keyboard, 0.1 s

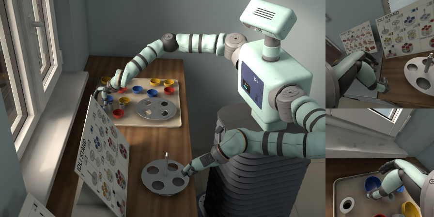R -258 1007 1433, -23 95 -20, -65 0 76, 66, tips 13 0 104, 18 78 105, 3 79 105. L 142 867 854, -20 93 31, 87 2 50, 27, tips 14 -12 90, 13 -66 91, 5 -36 62. Base. Camera 1070, 3 58 81, 100 -5 0

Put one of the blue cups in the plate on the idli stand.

R> f4 x1
